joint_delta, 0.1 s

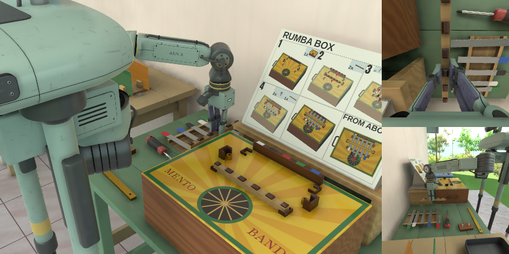R joints -68 107 94 108 -105 -81 -38, 691 118 112, 0 0 -100, 0 100 0, 15. Torso joints 605. Base. Camera -74 -634 737, 57 66 -50, 76 -65 0

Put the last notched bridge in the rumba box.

R495519420481459427458485 B500500500
